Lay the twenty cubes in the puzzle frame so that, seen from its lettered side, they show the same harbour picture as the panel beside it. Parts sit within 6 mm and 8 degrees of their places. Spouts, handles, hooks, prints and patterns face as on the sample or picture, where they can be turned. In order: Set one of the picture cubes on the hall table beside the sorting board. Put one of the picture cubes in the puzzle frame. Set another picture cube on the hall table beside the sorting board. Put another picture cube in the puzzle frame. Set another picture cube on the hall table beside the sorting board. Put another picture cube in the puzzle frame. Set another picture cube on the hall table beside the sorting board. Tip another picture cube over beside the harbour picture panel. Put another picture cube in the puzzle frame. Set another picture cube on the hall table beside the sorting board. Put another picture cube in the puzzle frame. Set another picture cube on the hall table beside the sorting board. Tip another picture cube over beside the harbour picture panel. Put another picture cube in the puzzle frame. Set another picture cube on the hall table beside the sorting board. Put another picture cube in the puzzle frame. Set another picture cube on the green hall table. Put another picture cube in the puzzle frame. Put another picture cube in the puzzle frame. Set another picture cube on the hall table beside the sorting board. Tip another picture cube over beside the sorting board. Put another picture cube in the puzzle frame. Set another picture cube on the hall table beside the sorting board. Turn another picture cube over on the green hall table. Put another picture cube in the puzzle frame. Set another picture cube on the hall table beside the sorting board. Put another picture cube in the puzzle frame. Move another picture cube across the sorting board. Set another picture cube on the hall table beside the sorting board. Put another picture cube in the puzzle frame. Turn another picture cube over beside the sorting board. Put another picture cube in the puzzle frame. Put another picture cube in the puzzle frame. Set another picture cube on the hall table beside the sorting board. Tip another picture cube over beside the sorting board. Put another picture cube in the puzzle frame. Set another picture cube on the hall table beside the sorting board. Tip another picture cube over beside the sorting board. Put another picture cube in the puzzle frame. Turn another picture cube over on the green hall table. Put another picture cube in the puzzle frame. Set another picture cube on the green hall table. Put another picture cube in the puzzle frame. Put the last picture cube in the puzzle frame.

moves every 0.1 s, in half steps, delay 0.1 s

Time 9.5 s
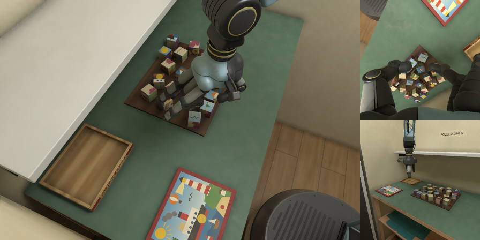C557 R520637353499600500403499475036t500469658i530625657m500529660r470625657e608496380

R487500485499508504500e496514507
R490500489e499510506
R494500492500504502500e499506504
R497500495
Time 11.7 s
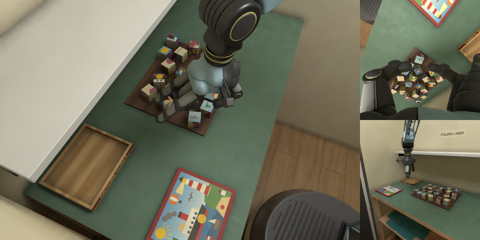C557 R517637349496600499402496481036t500469658i530625657m500529660r470625657e612513393

Re514556530
Re514558530
Re512560529
Re510560527
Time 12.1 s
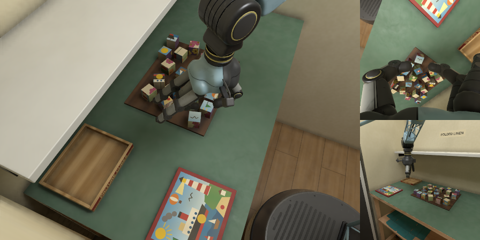C557 R517637349496600499402496481036t500469658i530625657m500529660r470625657e615524399

Re511562525
Re509564523
R500500500e508564520
Re506564518
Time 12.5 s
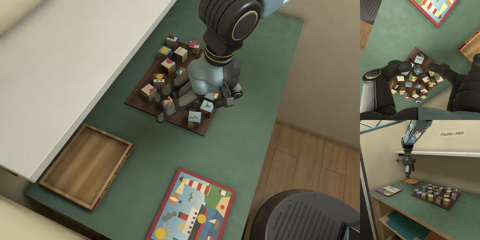C557 R517637349496600499402496481036t500469658i530625657m500529660r470625657e617536404

Re505564515
Re507570516
Re505572513
Re504572511
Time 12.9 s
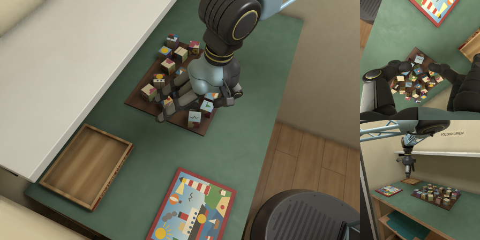C557 R517637349496600499402495481036t500469658i530625657m500529660r470625657e619549407

Re499564506
Re497560503
hold
R500500500
